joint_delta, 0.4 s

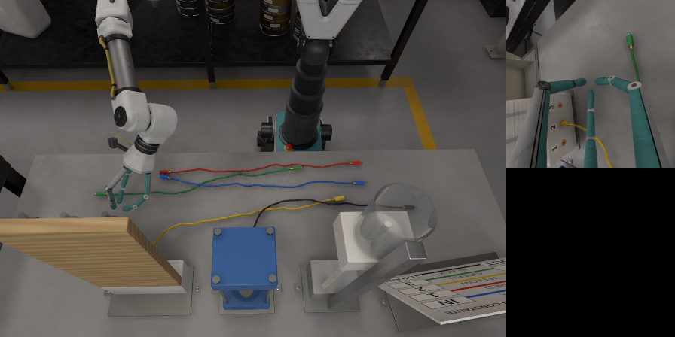R joints 103 72 -120 91 -132 58 83, 621 -586 876, 48 -47 -74, -53 52 -67, 20, tips 0 -17 200, 14 8 199, -14 8 200. Torso joints 353. Base. Camera 980 -196 1738, -50 -2 -87, -4 100 0

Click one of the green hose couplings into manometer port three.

R468471514456506613648499t500500500i501501501m499501500 B500500500
